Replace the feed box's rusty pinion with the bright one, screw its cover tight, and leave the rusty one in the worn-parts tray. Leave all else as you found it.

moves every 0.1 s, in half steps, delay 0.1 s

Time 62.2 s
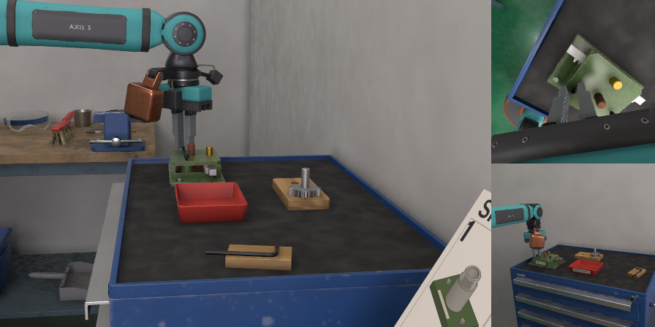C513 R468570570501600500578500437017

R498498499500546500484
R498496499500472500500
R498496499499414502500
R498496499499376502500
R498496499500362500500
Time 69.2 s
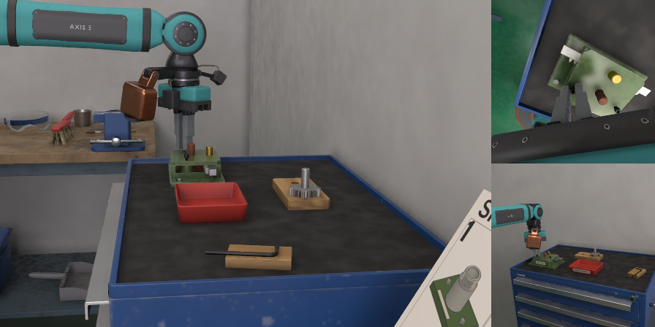C513 R468570570500600500581500441009

R498496499500356500500
R498496499500356500500
R498496499501356498500
R498496499501356498500
R498496499501358498500
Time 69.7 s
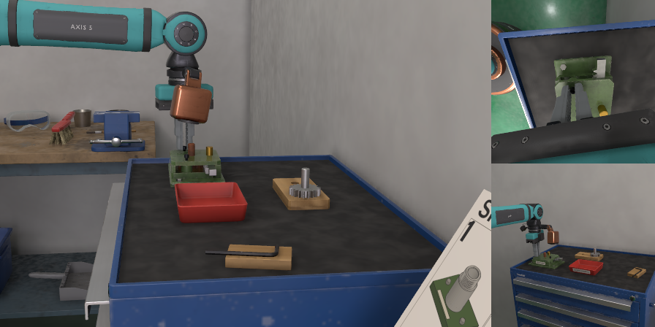C513 R468570570499600500592501539009

R498496499501358498500
R498496501501358498500
R498496501501356498500
R498496501501356498500
R498496499500356500500
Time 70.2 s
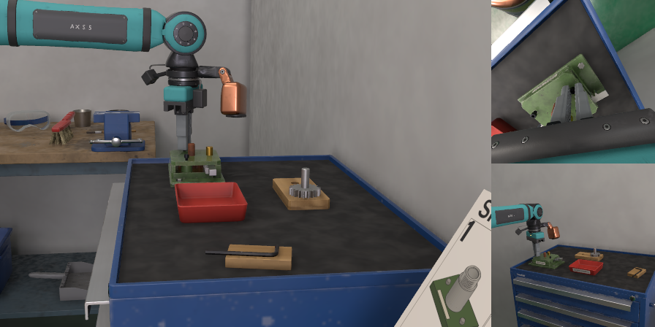C513 R468570570500600500514500599009

R498496499500356500500
R498496499500356500500
R498496501502356501500
R498496501502358501500
R498496501502358501500
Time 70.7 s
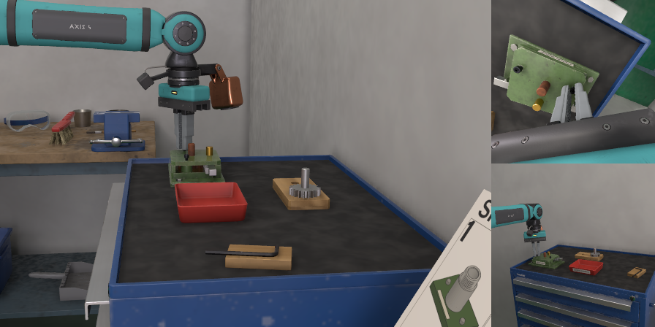C513 R468570570500600499422501563009

R498496501500356500500
R498496501500356500500
R498496501500356500500
R498496501499358502500
R498496501499358502500
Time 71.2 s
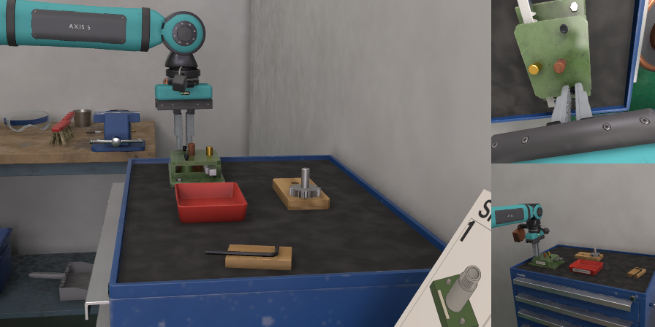C513 R468570570501600500406501466009

R498496501499356502500
R498496501500356500500
R498496501500364500500
R498496501500402500500
hold
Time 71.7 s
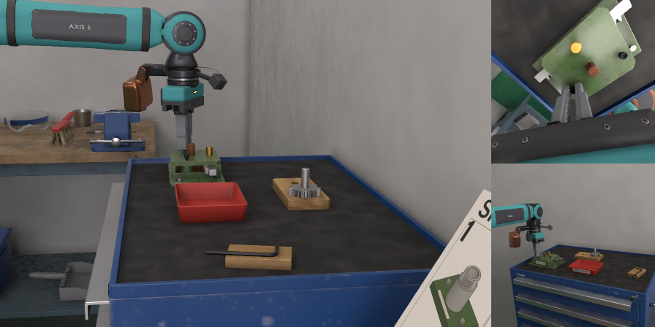C513 R468570570500600500478500402009

hold
hold
hold
hold
R498498501500546500510
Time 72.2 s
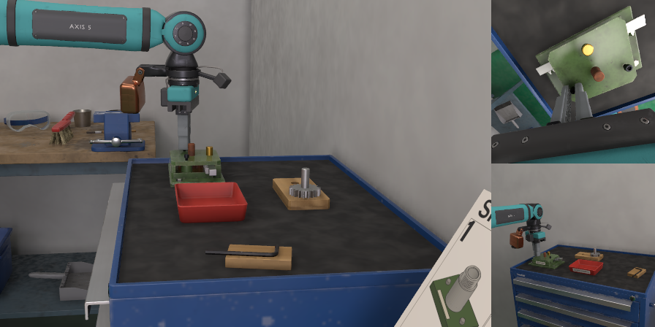C513 R468570570500600500493500400009

R498498501500590500507
R498498501500628500500
R498498499500640500500
R498498499500644500500
R498498499500644500500
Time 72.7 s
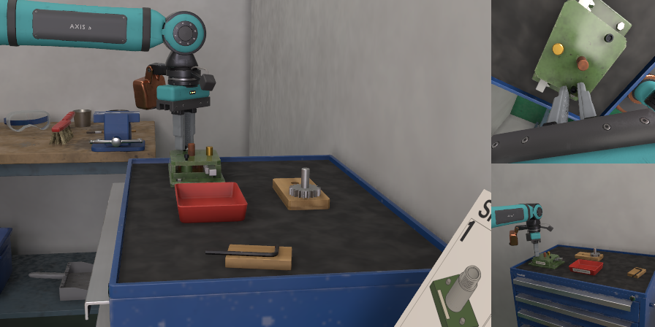C513 R468570570500600500431500428016

R498498499502644501500
R498498499502642499500
R498498499501642498500
R498496499500644500500
R498496499500644500500
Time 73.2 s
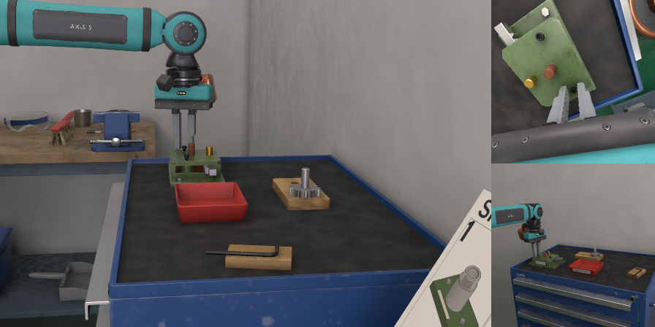C513 R468570570500600500402500522016

R498498499500644500500
R496498499500642500500
R498498499500642500500
R498498499500644500500
R498498499498644499500
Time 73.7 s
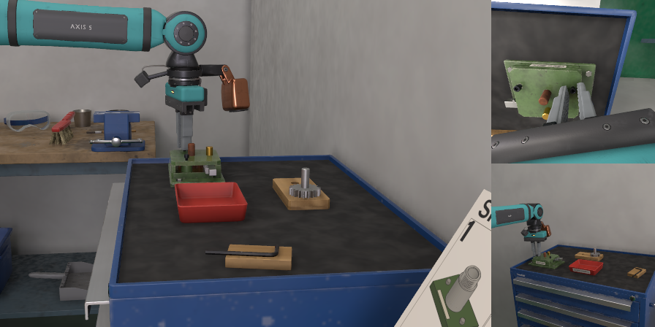C513 R468570570499600500468499595016

R498498501498644499500
R498498501498642499500
R498498501500642500500
R498498499500642500500
R498496499500644500500
